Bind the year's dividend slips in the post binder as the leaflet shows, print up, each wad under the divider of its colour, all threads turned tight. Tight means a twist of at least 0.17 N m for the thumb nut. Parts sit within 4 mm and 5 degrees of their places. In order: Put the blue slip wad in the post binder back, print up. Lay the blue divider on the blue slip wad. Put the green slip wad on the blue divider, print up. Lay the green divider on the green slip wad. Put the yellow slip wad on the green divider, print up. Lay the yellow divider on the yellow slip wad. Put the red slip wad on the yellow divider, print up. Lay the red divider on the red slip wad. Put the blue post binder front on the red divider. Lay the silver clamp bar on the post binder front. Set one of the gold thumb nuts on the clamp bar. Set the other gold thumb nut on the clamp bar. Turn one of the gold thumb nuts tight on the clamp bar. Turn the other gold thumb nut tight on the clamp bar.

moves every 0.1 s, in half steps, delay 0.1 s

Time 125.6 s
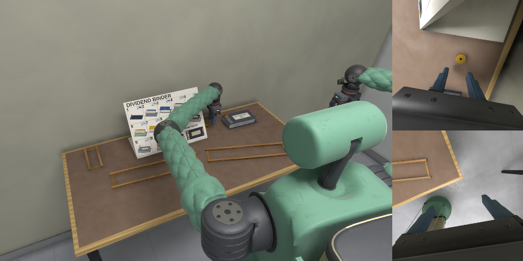C537 R675676515500600500596500528110e762609423 L530737584498600499463500593042e474673471

L474508489490500524500
L473510486491500525500
L473514488492500523500
L480520491
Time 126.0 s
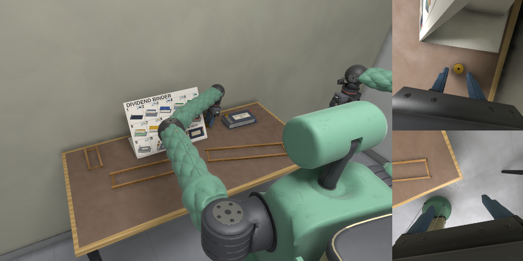C537 R676676515500600500596500528110e762609423 L525740582481598492463500593042e478671473

L488522493
L492514494499500502500
hold
hold
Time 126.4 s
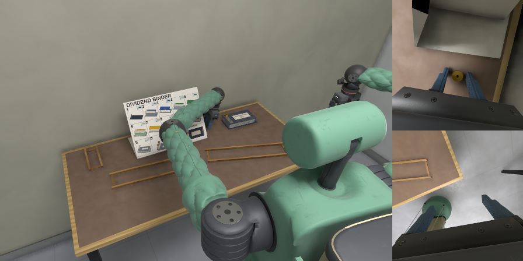C537 R675676515500600500596500528110e762609423 L523744581477597490464501593042e480673473

L499496497500500500477
hold
hold
hold
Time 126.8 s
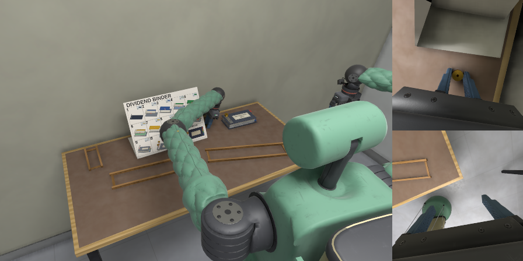C537 R676676515500600500596500528110e762609423 L523744581477597490464501593024e480673473

hold
hold
L501476498502500501493
L504452500e518480508
L513426499501498498500e523468512
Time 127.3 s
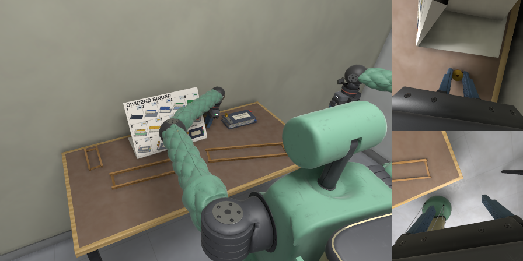C537 R676676515500600500596500528110e762609423 L523741582477597491464500593024e480672473

L529414498500494500500e535462515
L561432494500488500500
L588462493500482500500
L599488493500482500500
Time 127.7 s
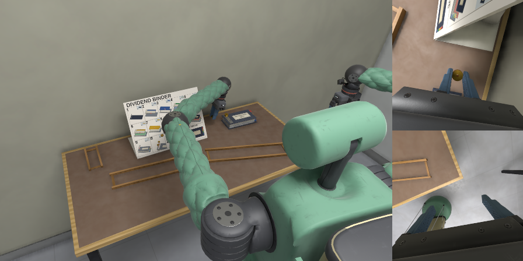C537 R676676515500600500596500528110e762609422 L533727581478597490457500590024e483664475

L593502493500486500500
L575508493500492500500e579508515
L546504494e561508511
L521500496e541508505
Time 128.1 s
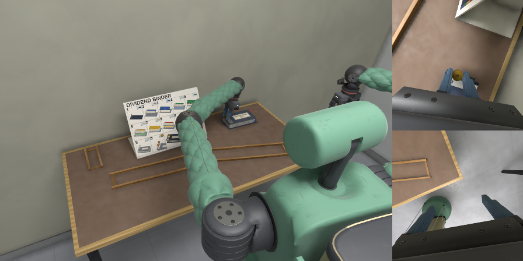C537 R676677516500600500596500528110e761609423 L551728581478597487450500586024e496665478

hold
hold
L499496497
L501496498500498500500
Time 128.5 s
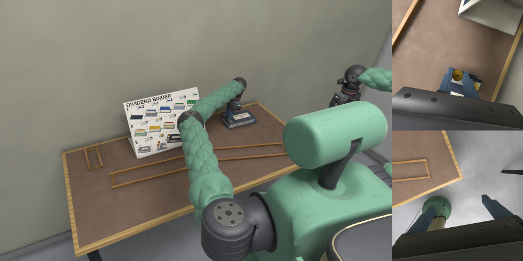C537 R675676515500600500596500528110e761608423 L553728581478597488450500586024e498665479

L503498499500494500500
L506500501500490500500
L508502501500488500500
L510502502500486500500
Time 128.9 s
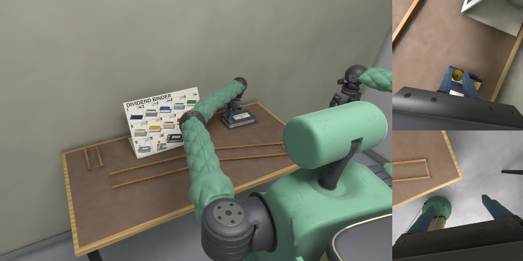C537 R676676515500600500596500528110e762609423 L554729581479597486445500584024e500665479

L510500502500486500500
L510500502501486498500
L510502502503488499500
L508502501502488501500
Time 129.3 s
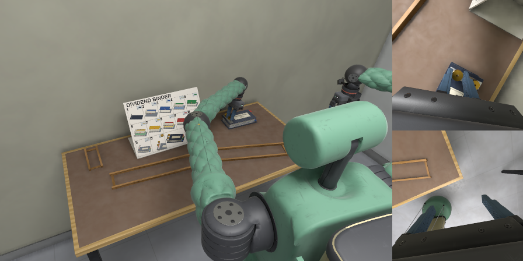C537 R676676515500600500596500528110e761609423 L557730583481597484436500577024e505667480

L505504498
L499508497500498500500
L497510497
L499508497
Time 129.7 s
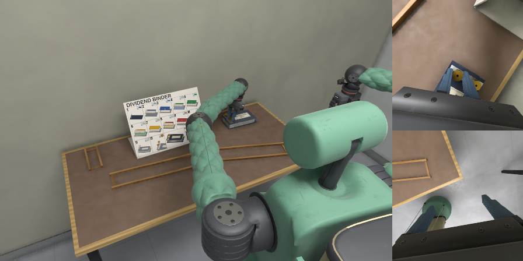C537 R676676515500600500596500528110e761609423 L558732583482597483433500574024e507668480

hold
L500500496
hold
hold
R486504511496508498496e472458534 L500500496500500500510
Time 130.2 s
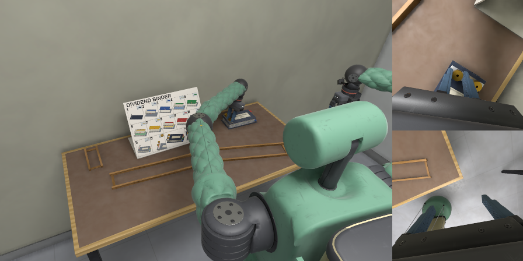C537 R676676515500600500596500528110e761609423 L558733583482597483433500574024e508669480

R473514527495514498488e446424557 L500500496500500500509
R459520539490518498500e428412575
R455522543489522500500e423430586
R453524547490524498490e426452590
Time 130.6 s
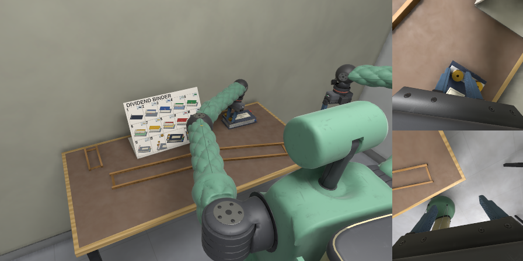C537 R669680522501600494599500517098e752595431 L558733583482597483433500574033e508669480

R449528552489528500500e422466599 L502494496503500497500
R445530557487530501500 L502494496506500492500
R438532562487532501491 L499494497508500491500
R427536571484534502500 L496498498512502488500
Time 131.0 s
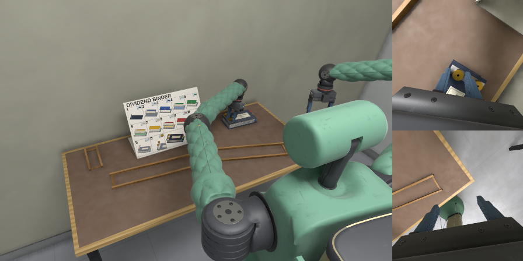C537 R658687535499599484600500496080e736585450 L558733583485598486433500575033e505669480

R422540577483538504490 L499496497514502484500
R418544582482542505500 L499494497514502484500
R417544584483542508491 L502494496514502484500
R419542585483542508500 L503494497509500489500
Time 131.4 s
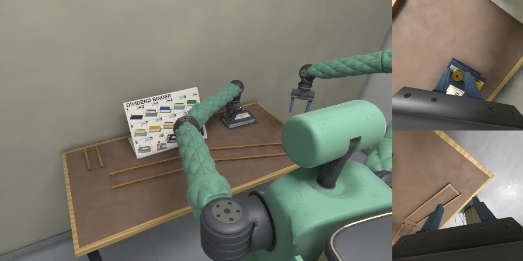C537 R640697553491595471594499467061e715586472 L558733584495600496435500576033e495671477

R416542588483542510490 L499496497505500493500e506508501
R416542588485542513500 Le516502503
R416542588485542513490 L499496497501500498500
R415542589487544514500
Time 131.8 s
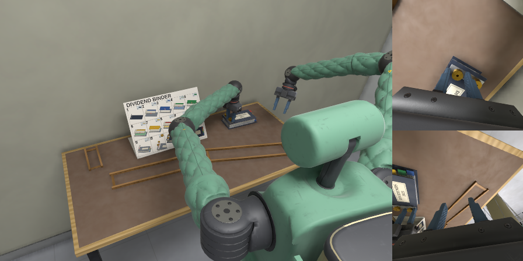C537 R624707570476590465582500443050e697598491 L558733584500600500435500576033e490672476

R416540588489542515491e410588570
R443524560493530510500e426562549
R476504524
hold
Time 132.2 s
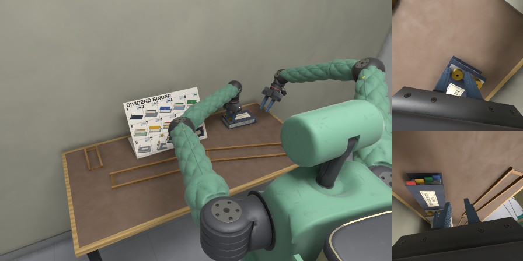C537 R606716588458584466562499421031e681612503 L558733584500600500435500576033e489672476

R504490495
hold
hold
hold
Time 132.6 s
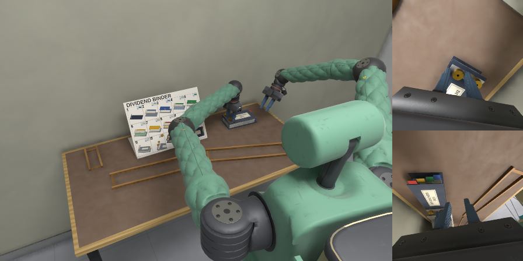C537 R606716588457584467562500421031e681611503 L558732583500600500435500576033e489672476

hold
R500492496
R501490494
hold
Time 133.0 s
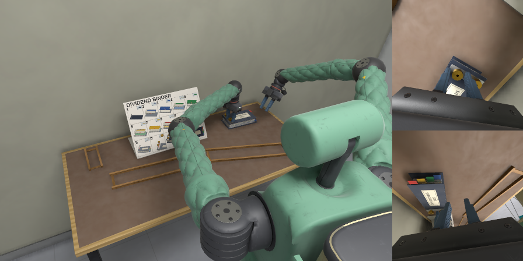C537 R606716588457584467562500421031e681611503 L558733584500600500435500576033e489672476

hold
hold
R495500502499516502500
R488506503499532502495e508530508
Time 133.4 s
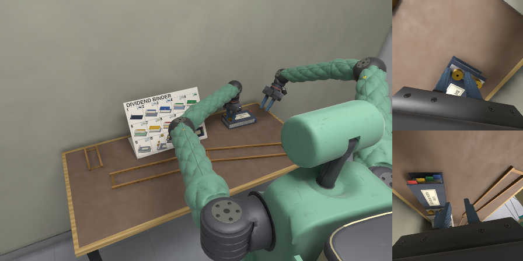C537 R606715588457584467560500420031e682611502 L558733584500600500435500576033e489672476

R483510508499550502500e526538505 L500496496
R479514513498564504492e540540498
R476518516499574506500e541538496
R475520517499578506496e535536496
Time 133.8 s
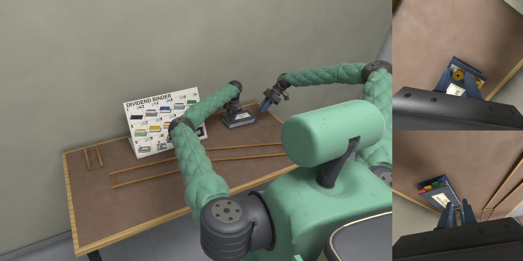C537 R603718590447583483530500405023e690614500 L558733583500600500435500576033e489672476

R477520518500580504500e528532497
R477518518502578505497e507520503
R474524519502576505500e475500511
R472532518503568503500e430478524
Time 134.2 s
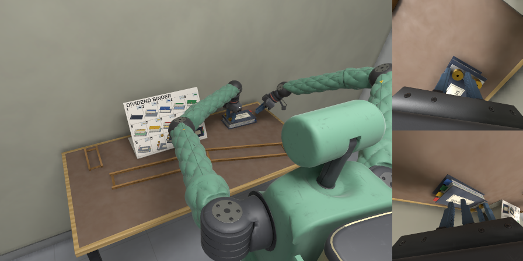C537 R598724595444580520466499406016e698615497 L558733583500600500435500576033e489672476

R476538516504540502500e425494531
R480540511502514501500
R491534505
R498518499
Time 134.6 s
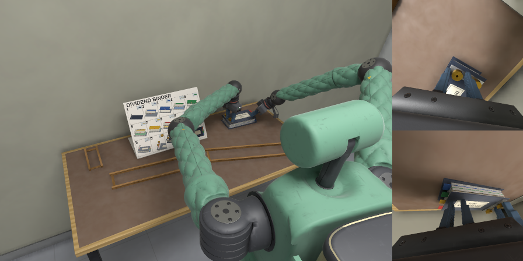C537 R593732598449579534444500417016e687611501 L558733583500600500435500576033e490672476

R502506496
hold
R500506496
hold
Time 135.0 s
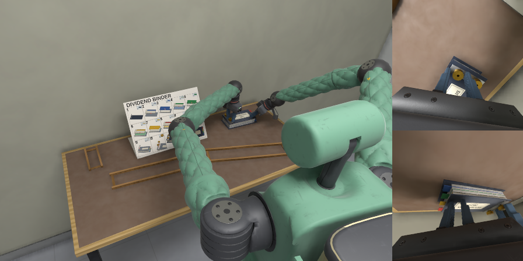C537 R593734599449578535444500417016e686613501 L558733583500600500435500576033e490672476

L499498497500500500486
hold
hold
L498496499
hold
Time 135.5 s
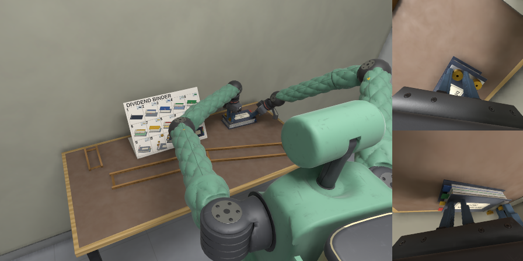C537 R593734599449578535444500417016e686613501 L558733583500600500435500576024e490672476

hold
L499496497500508500493
L499496497500546500500
L499498497501588498500
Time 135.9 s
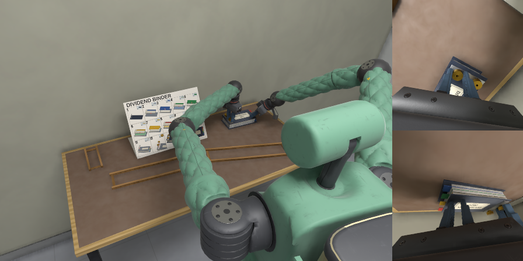C537 R593734599449578535443500417016e686613501 L558733583500600500440500580024e490672476

L499498497501608498504e521500507
L499498497500608500500
L499498497500612500500e522496505
L499498497500610500500
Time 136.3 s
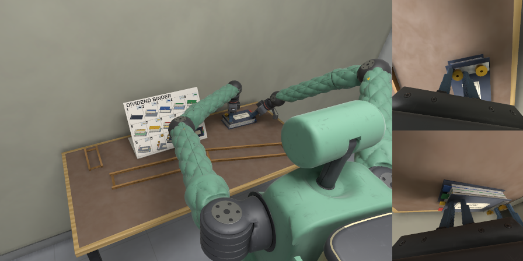C537 R593734599449578535444500417016e686613501 L558733584500600500515500599024e490671476

L499498497500608500500
L499498497500610500500e524502506
L499498497500612500500
L499498497500608500500
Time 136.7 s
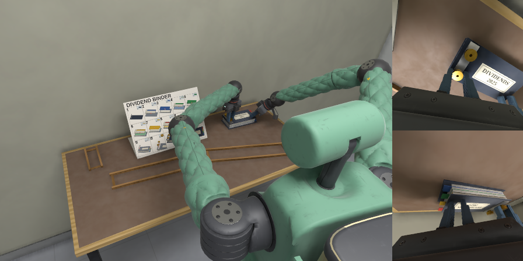C537 R593734599449578535444500417016e686613501 L558733584500600500584500555024e490669476

L499498497500608500500e524502506
L497498497500610500500
L497498497500612500500e520500504
L497498497500610500500
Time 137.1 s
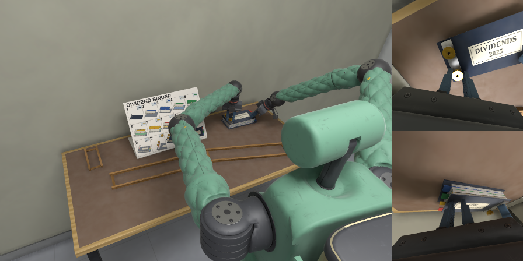C537 R593734599449578535444500417016e686613501 L558733584500600500597500475024e490668476

L497498497500610500500
L497498497500610500500e522504505
L497498497500608500500
L497498497500610500500
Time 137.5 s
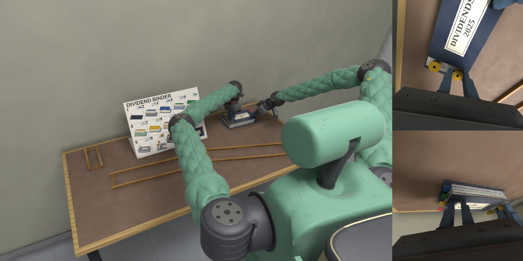C537 R593734599449578535444500417016e686613501 L558733584500600500556500417024e489667477

L497498497500608500500e522504505
L497498497500610500500
L496498498500612500500
L496498498500612500500e524502506
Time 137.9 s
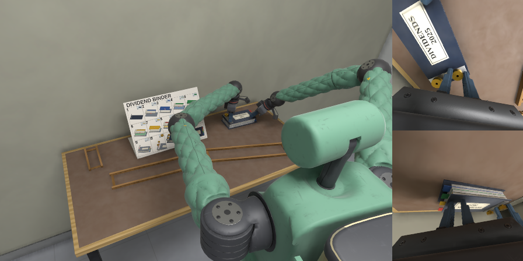C537 R593734599449578535444500417016e686613501 L558733583500600500467500406024e489667477

L496498498500612500500
L496498498502610501500
L496498498502610501500e520508504
L498498499500610500500
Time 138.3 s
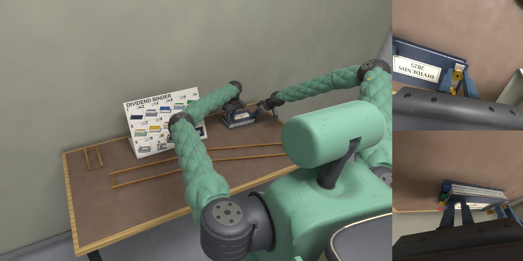C537 R593734599449578535443500418016e686613501 L558733583500600500408500462024e489666477

L498498499500610500500e523506503
L498498499500602500500
L499498497500564500500
hold
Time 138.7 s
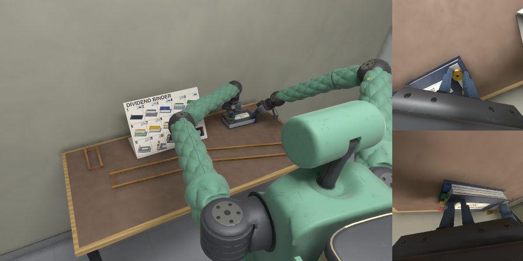C537 R593734599449578535443500418016e686613501 L558733583500600499407500536024e490665477

L499498497501504498500
hold
hold
L499498497500500500510
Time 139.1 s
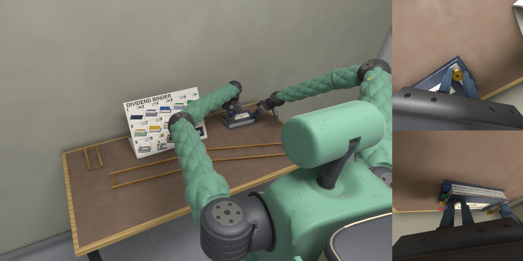C537 R593734599449578535443500418016e686613501 L558733583500600500409500540024e489666477

L499498497500500500509
hold
hold
L499496497500492500500
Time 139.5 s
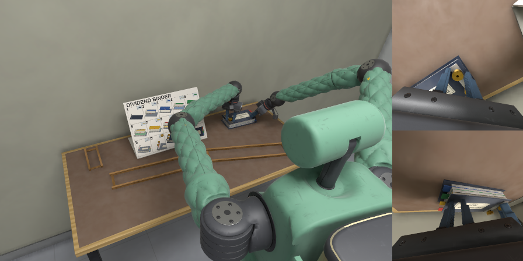C537 R593734599449578535443500417016e686613501 L558733583500600500409500541033e489666477

L499496497500456500500e521506503
L499496497500418500500
L498496499502400501500
L499498497500396500500e521510503
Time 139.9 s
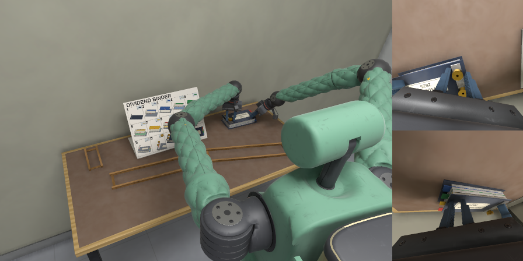C537 R593734599449578535443500417016e686613501 L558733584500600500400500500033e489665477

L499498497500396500500
L499496497500396500500
L499498497500396500500e523512503
L496496498500396500500
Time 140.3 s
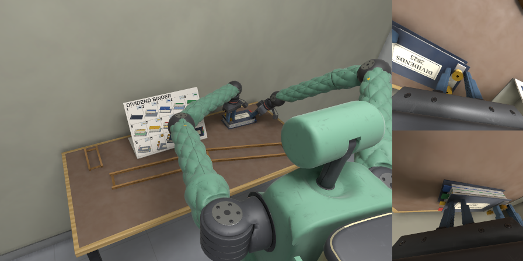C537 R593734599449578535443500417016e686613501 L558734583500600500429500429033e489667477

L499494497500398500500
L500498496500396500500e524510506
L499496497500396500500
L498496499500398500500
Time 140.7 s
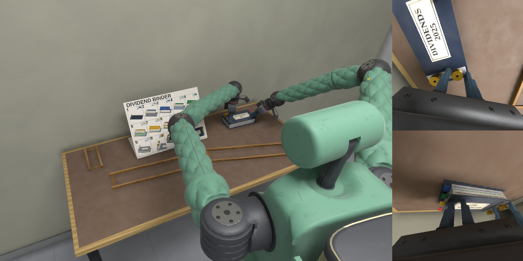C537 R593734599449578535443500417016e686613501 L558733583500600500499500400033e489667477

L499498497500396500500e524516504
L499498497500396500500
L499496497500398500500e525508507
L499498497500398500500
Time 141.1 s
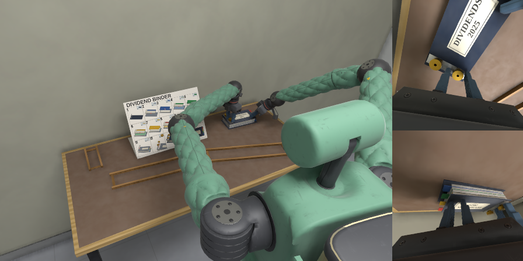C537 R593734599449578535443500418016e686612501 L558733584500600500571500429033e489668476

L499496497500398500500
L499498497500394500500e523510503
L499496497500396500500
L499496497500398500500
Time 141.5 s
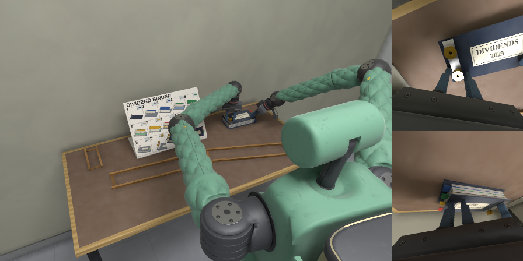C537 R593734599449578535443500417016e686613501 L558733584500600500600500499033e490668476

L499498497500396500500
L499498497500396500500e523510503
L499496497500396500500
L499494497500396500500
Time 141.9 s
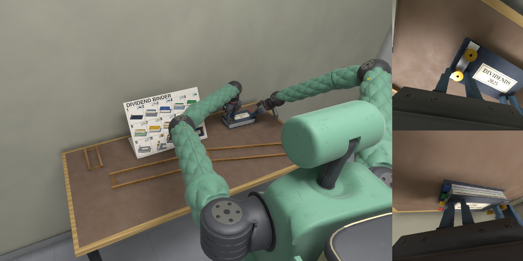C537 R593734599449578535443500417016e686613501 L558733584500600500572500570033e490670476

L500498496500396500500e523514503
L499498497502396501500
L499496497502396501500
L499498497500398500500e524514504
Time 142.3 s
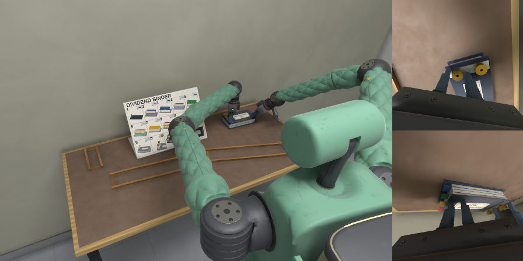C537 R593734599449578535443500417016e686612501 L558733584500600500502500600033e490671476

L499496497500396500500
L499496497500406500500e523510503
L499498497500440500500
hold
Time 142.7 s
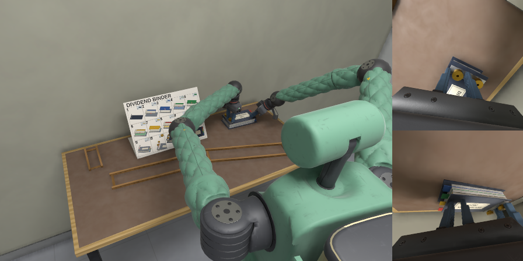C537 R593734599449578535443500417016e686612501 L558733584500600500435500576033e490672476

hold
hold
L499496497500500500486
hold
hold
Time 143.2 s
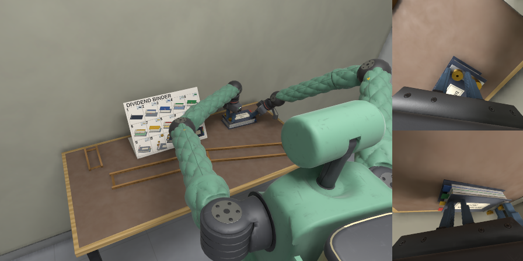C537 R593734599449578535444500417016e686612501 L558733584500600499432500574033e490672476

hold
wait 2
L499498497501524498493
L499498497501566498504
L499498497500594500500e521500503
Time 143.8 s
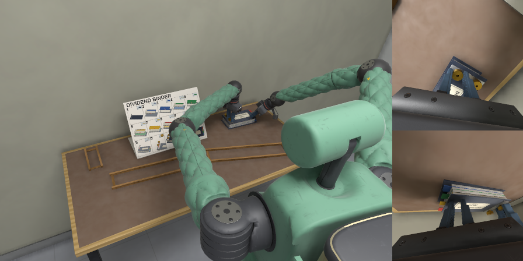C537 R593734599449578535443500417016e686612501 L558733584500600500438500578024e490672476

L499498497500602500500
L499498497500606500500e522496505
L499498497500606500500
L499498497500606500500
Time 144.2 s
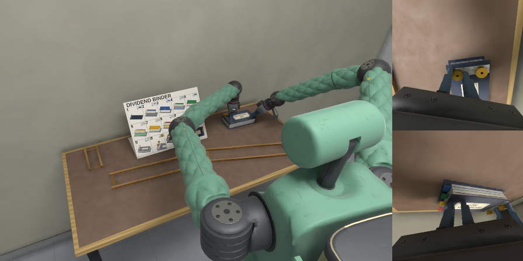C537 R593734599449578535443500418016e686613501 L558733584500600500497500600024e490671476

L499498497500604500500e521502503
L499498497500604500500
L499498497500604500500e519500502
L499498497500604500500
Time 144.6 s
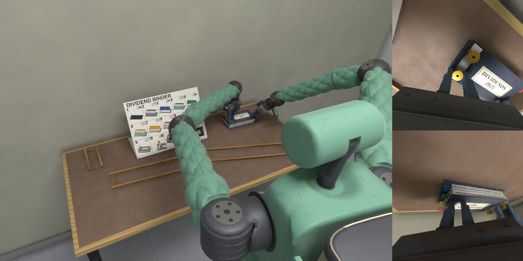C537 R593734599449578535443500417016e686613501 L558733584500600500576500565024e490670476

L499498497500604500500
L499498497500604500500e519502502
L499498497500604500500
L499498497500604500500
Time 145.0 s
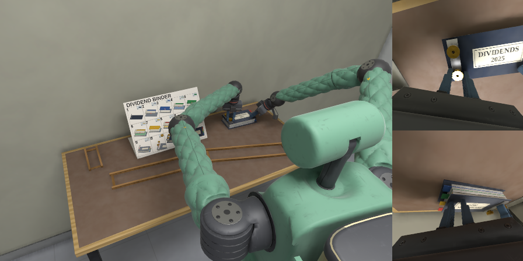C537 R593734599449578535444500417016e686613501 L558733584500600500600500492024e490668476

L499498497500606500500e524506506
L499498497500604500500
L499498497500604500500e522502505
L499498497500604500500
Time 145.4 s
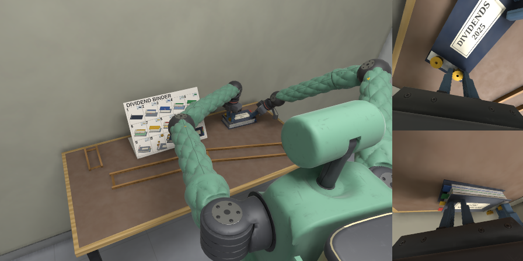C537 R593734599449578535444500417016e686613501 L558733584500600500564500423024e489668476

L499498497500602500500
L499498497500604500500e524506506
L499498497500604500500
L499498497500606500500
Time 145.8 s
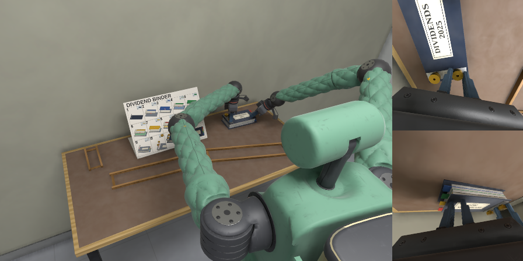C537 R593734599449578535444500417016e686613501 L558733584500600500491500400024e489667477

L499498497500604500500e524504506
L499498497500604500500
L499498497500602500500
L499498497500606500500e521506503
